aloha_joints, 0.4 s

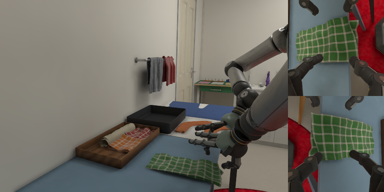R joints 58 31 -112 126 -10 -61 118, 352 58 97, 43 47 -77, 84 8 53, 50, tips 0 -34 145, 23 103 129, 0 33 147, -23 101 131. L joints 62 73 -124 135 4 -32 90, 343 167 96, 43 -46 -78, -85 8 -52, 49, tips 0 34 145, 23 -103 129, 0 -33 147, -23 -103 129. Torso joints 817. Camera 283 869 448, 43 -88 -19, -90 -44 0
[1.080, 1.283, -2.157, 2.357, 0.077, -0.558, 1.579, 0.39, 0.000, 0.034, 0.145, 0.023, -0.103, 0.129, 0.000, -0.033, 0.147, -0.023, -0.103, 0.129, 1.007, 0.532, -1.954, 2.192, -0.179, -1.063, 2.058, 0.39, 0.000, -0.034, 0.145, 0.023, 0.103, 0.129, 0.000, 0.033, 0.147, -0.023, 0.101, 0.131, 0.817]

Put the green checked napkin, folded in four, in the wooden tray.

[0.854, 1.209, -2.186, 2.292, 0.491, -0.542, 1.324, 0.39, 0.000, 0.034, 0.145, 0.023, -0.103, 0.129, 0.000, -0.033, 0.147, -0.023, -0.103, 0.129, 1.117, 0.273, -2.458, 2.124, 0.712, -1.182, 1.721, 0.40, 0.000, -0.035, 0.145, 0.023, 0.103, 0.129, 0.000, 0.033, 0.147, -0.023, 0.104, 0.128, 0.816]
